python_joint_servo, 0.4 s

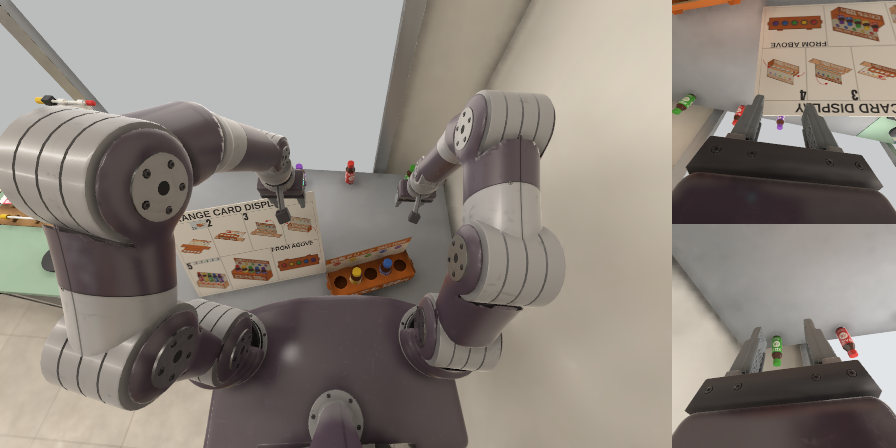R joints 8 20 37 100 4 7 -6, 466 -243 187, 28 -3 -96, 9 100 0, 54. L joints -17 -7 36 108 -5 31 18, 393 100 315, 21 -2 -98, 5 100 -1, 54. Torso joints 826. Base. Camera 8 -3 865, 50 -2 -87, -4 -100 0
right.servo_j([0.136, 0.344, 0.650, 1.738, 0.069, 0.123, -0.109])
right.gripper.move(0.054)
left.servo_j([-0.290, -0.121, 0.627, 1.892, -0.088, 0.534, 0.313])
left.gripper.move(0.054)
torso.move(0.826)
base.move(0.000, 0.000, 0.000)

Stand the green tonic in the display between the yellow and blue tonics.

right.servo_j([0.185, 0.641, 0.519, 1.392, 0.018, 0.239, -0.044])
left.servo_j([-0.290, -0.123, 0.626, 1.893, -0.088, 0.535, 0.313])
